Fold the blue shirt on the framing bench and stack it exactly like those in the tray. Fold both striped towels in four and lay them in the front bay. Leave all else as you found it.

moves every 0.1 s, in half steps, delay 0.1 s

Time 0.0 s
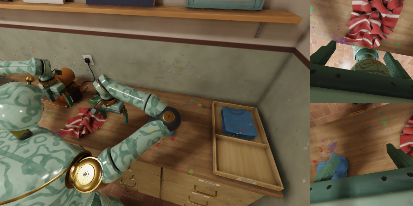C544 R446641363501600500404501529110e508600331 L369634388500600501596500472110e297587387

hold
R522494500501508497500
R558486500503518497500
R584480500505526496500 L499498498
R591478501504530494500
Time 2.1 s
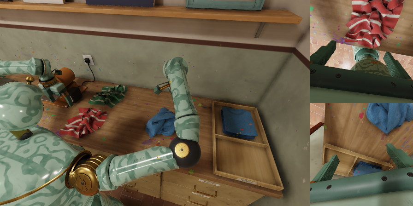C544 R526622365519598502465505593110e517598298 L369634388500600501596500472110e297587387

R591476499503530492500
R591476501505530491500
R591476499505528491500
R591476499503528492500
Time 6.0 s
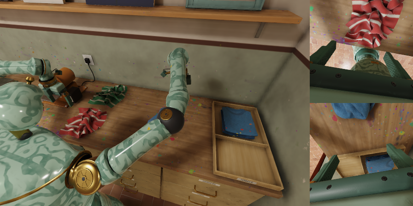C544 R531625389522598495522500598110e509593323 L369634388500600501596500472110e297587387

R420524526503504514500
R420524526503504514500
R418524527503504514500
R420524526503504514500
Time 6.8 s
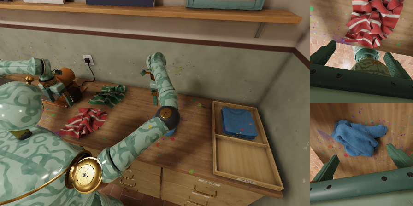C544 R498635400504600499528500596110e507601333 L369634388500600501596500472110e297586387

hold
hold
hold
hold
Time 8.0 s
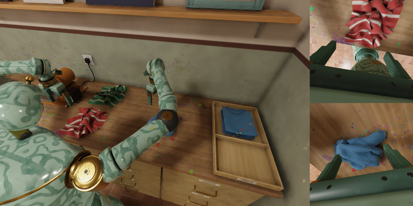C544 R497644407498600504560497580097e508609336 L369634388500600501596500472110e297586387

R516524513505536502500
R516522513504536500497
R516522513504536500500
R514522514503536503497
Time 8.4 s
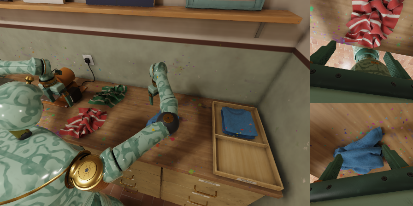C544 R500649410499600508579496561090e508613336 L369634388500600501596500472110e297586387

R514524514505536502500
R516522513505536502496
R516522513505536502500
R516522513505536502497
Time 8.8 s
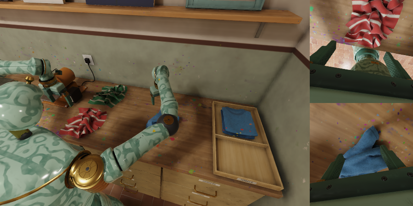C544 R503654413499599510592496538083e508617337 L369634388500600501596500472110e297586387

R516524513504534500500e499526507
R516522513503534503497
R514524514503536503500
R516522513505536502496
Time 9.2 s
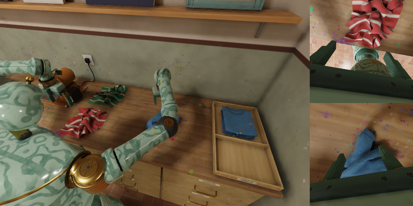C544 R507659416501599513599497514077e508622338 L369634388500600501596500472110e297587387

R516522513504536500500
R516522513504536500497
R516524513505536502500
R516524513505534502500
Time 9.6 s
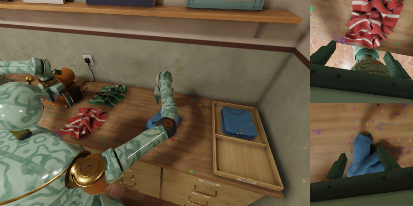C544 R510664419503599515599498487070e507625340 L369634388500600501596500472110e297586387

R511532511503522501500
R504540509
R502544506
R502544506
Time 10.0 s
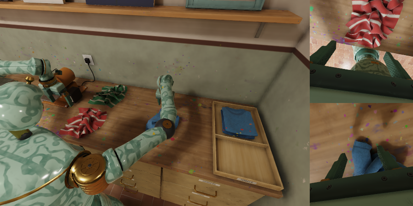C544 R513671421505599516596500471070e506629341 L369634388500600501596500472110e297586387

R502544506
R500544506
R500532504
R500518500
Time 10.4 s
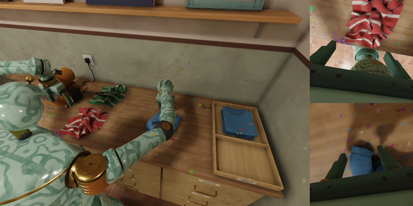C544 R513680423505599516596500471070e505634342 L369634388500600501596500472110e297586387

R499510498
R499508498
R500504500
hold
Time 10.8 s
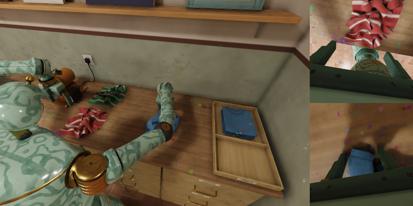C544 R513684423505598517596500471070e505636342 L369634388500600501596500472110e297586387

hold
R500502500500500500486
hold
hold
hold
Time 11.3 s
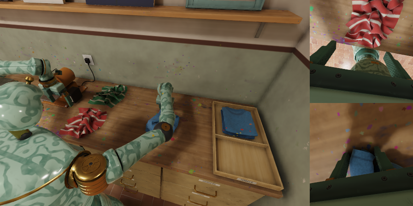C544 R513684423505598517596500471056e505636342 L369634388500600501596500472110e297586387

R500502500500500500490
R499502498500500500490
R499502498500500500494
hold
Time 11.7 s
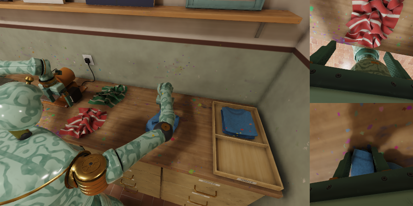C544 R513684423505598517596500472046e505636342 L369634388500600501596500472110e297586387

hold
hold
R500500500500500500490
R500500500500500500490
R502500499500500500496
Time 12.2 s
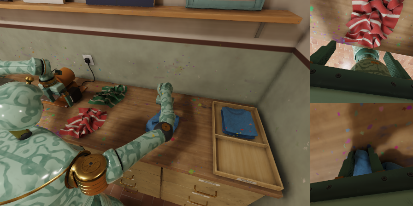C544 R513684423505598517596500471031e505636342 L369634388500600501596500472110e297586387

hold
hold
hold
R500500500500500500490
R500500500500500500490
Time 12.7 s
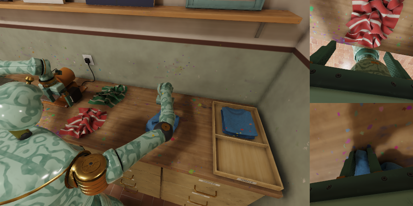C544 R513684423505598517596500471027e505636342 L369634388500600501596500472110e297586387

R499500498500500500497
hold
hold
hold
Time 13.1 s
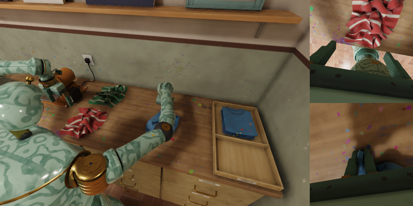C544 R513684423505598517596500471014e505636342 L369634388500600501596500472110e297586387

R500500500500500500493
R500498500500500500493
hold
hold
R499498498
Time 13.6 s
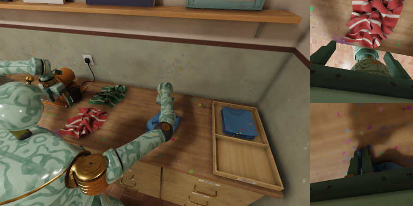C544 R513683423505598517596500471005e505636342 L369634388500600501596500472110e297586387

hold
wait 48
R496474495506500498500 L503498501504510498500
R494448490509500496500 L506496504507520497500
R492432486512500497500 L507496506508524494500
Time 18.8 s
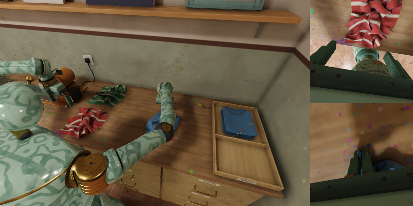C544 R513680422506598519596500471005e505635341 L369634389501600502595500468110e297587387

R490434487512500497500 L507496506508524494500
R491436489512500497500 L506496508508524494500
R493436488512500497500 L508494508509524496500
R493434488512500497500 L507494506507524497500
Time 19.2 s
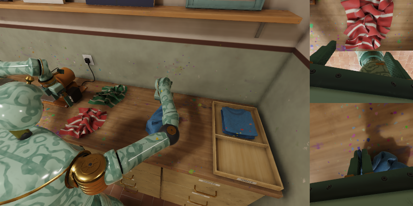C544 R511667420508596527596500471005e510631335 L371633390505600508588499452110e297589388

R491432489512498497500 L507494506508526494500
R487430488514496497500 L508496510510524492500
R482424488516494496500e511486480 L512494513509524490500
R482420488520494496500 L514492514508524488500
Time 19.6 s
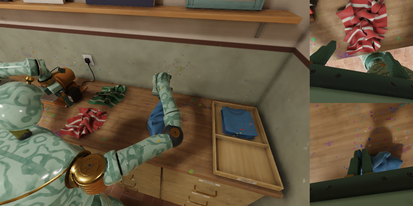C544 R509653417510592537596500473005e513626330 L372632392511599513578499437110e296592389

R482420488520494496500 L514492514509524485500
R482420488520494496500 L513494512510524487500
R481420486520492496500 L513494512510524487500
R481420486520492496500 L516492513510524487500
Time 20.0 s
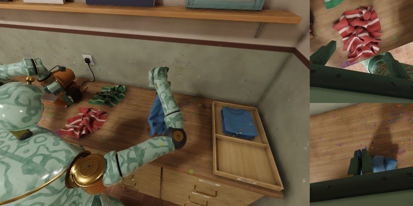C544 R506638415511587549597501477005e515623326 L375631395521597516567498426110e294597391

R482418488520494496500 L516492513509522485500
R482420488520494496500 L513492512507522486500
R481420486520492496500 L513492512508524488500
R481420486520492496500 L513492512510524487500
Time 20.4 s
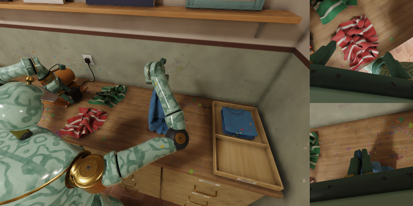C544 R502620412511577563598501482005e517619323 L379629398534593517551497414110e293602393

R481418486521494498500 L515492511510524487500
R481418486520494496500 L513492512510524487500
R479418487520492496500 L515492511509522485500
R479418487523492497500 L518492512507522484500
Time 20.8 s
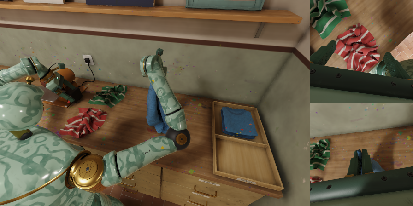C544 R498603409510567574599500487005e517615321 L382628401544588516535500406110e292608394

R480420489523492499500 L521494513504520483500
R480420489523492499500 L521494515501520482500
R478418489524492501500 L521494515501520480500
R478418489526492500500 L521496513502520480500
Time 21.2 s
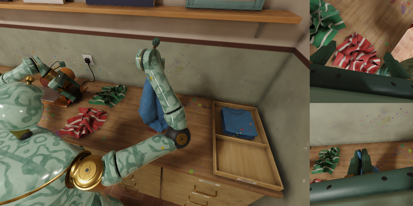C544 R494587407506554584600501493005e516612321 L386627404557582511521498402110e291615395

R480418489526492500500 L521496513503518481500
R480418489525492498500 L521494513501518482500
R480418489523492499500 L521494513501520482500
R479418487523492499500 L521494513503520481500e514542507
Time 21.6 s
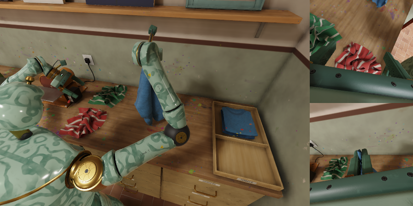C544 R490570405501538592600501499005e515609321 L390626407568573503507498400110e292622396

R479418487526492500500 L521494513502520480500e516542507
R479418487526492500500 L521494513501518480500
R480424489523492499500 L520496511501518482500
R485450491514496498500 L512496508
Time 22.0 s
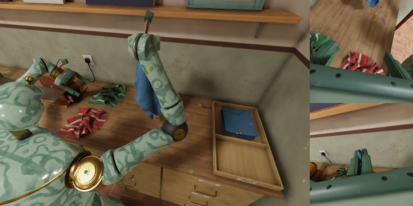C544 R486554403495522598600500505005e513605323 L395625410577564493492499400110e295630397

R493480494506498500500 L503498503500504496500
hold
hold
hold
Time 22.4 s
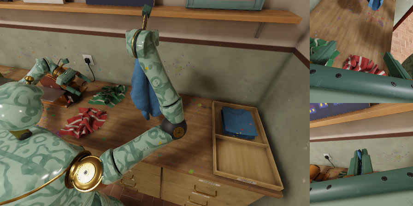C544 R484549402494517598600500506005e513603324 L396625410579561491489500401110e296632398

hold
L498498496
hold
hold
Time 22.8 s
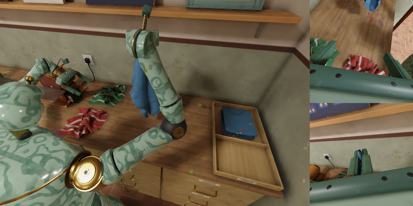C544 R484550402494517598600500506005e513603324 L395625410579561491489500401110e296632398

hold
hold
hold
hold
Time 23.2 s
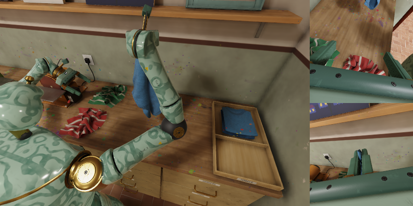C544 R484550402494517598600500506005e513604324 L395625410579561491489500401110e296632398

hold
hold
hold
hold
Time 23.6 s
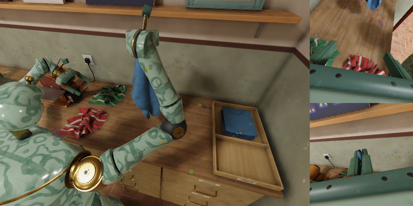C544 R484550402494517598600500506005e513604324 L395625410579561491489500401110e296632398

hold
hold
hold
hold
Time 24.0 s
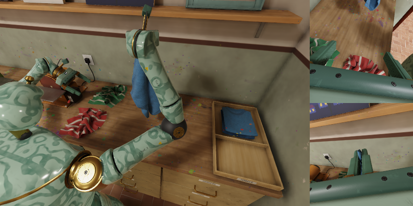C544 R484550402494517598600500506005e513604324 L395625410579561491489500401110e296632398

hold
hold
hold
hold
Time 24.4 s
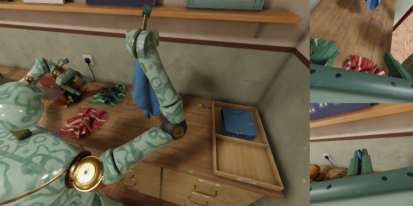C544 R484550402494517598600500506005e513604324 L395625410579561491489500401110e296632398

hold
R490500497500488500500e498510512 L500496496500502500500
R481500495500476500500 L502496495
R476502495500470500500 L504496494500504500500
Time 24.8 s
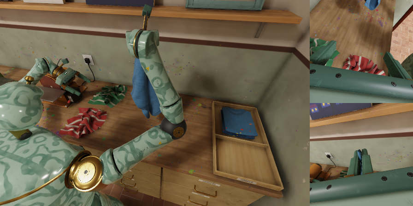C544 R483550402489517598599500511005e512604325 L395624410578561490488500401110e296632398

R474500494501470502500 L503494492
R474502494501470502500 L501494493501504497500
R474502494500470500500 L501494493
R474502494500470500500 L502496495499504498500
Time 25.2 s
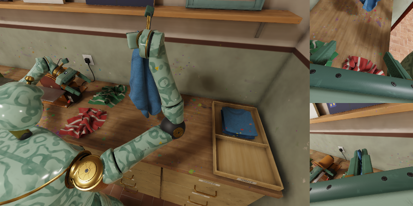C544 R478550401468517593595500532005e512607327 L396624409579561489485500401110e297632398

R475502493500468500500 L502494495
R475502493500470500500 L502496495499502498500
R475502491500470500500 L501494493499502498500
R475502491500470500500 L501494493500504500500
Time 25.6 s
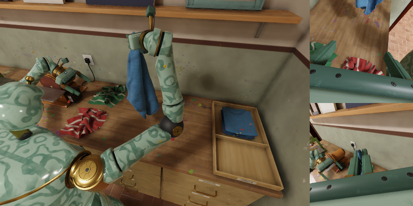C544 R473551400449517584585500552005e511609330 L397623408579560487484500401110e297632399

R475502491500470500500 L501494493500504500500
R477502492500470500500 L504496494499504498500
R477502490500470500500 L502496495
R475502491500470500500 L502496495501504497500
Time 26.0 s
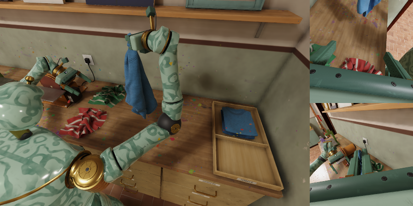C544 R468552398434518573574500567005e509610333 L397622407579559485481499402110e298632399

R476502488500470500500 L501494493
R477502490500468500500 L501494493500504500500
R478502489500470500500 L501494493
R477502490500470500500 L502496495499504498500
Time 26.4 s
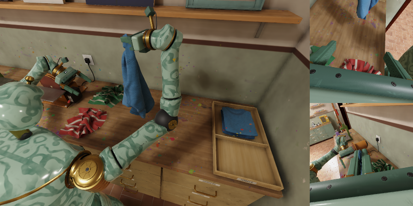C544 R463552396418518554555500584005e507609337 L398621406579559483479500402110e299632399

R478502488500470500500 L501496493
R478502488500470500500 L501494493499502498500
R478502489500470500500 L501494493500504500500
R478502489500470500500 L502494495
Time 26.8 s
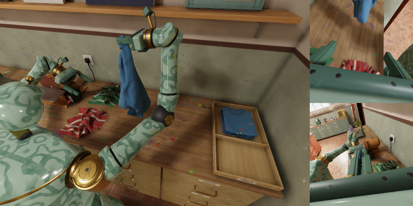C544 R459553394409517538538500592005e504608341 L398621405579558481477500403110e299632399

R480502489500472500500 L502496495501502497500
R485500491500482500500 L502496495501502497500
hold
hold
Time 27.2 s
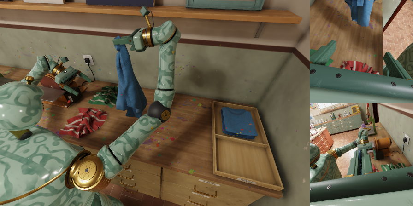C544 R455553393404517520521500598005e500605344 L399620404579557480475500403110e300632400

hold
hold
hold
hold
